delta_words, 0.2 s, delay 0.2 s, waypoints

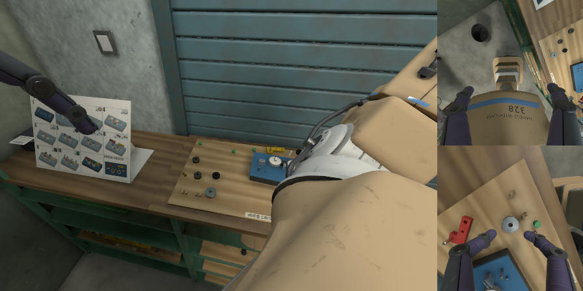R 379 476 312, 0 100 0, -69 0 -72, 48, tips 0 -32 146, 0 32 146. L -189 106 103, 0 100 0, 58 0 81, 126, tips 0 75 146, 0 -74 147. Base. Head -54 40. Camera 543, 0 65 76, 100 0 0

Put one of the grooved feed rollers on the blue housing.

R right 1 down 2 near 2 tipaway 0 close 1t500500500i500500500 L left 1 B500500500 E500500
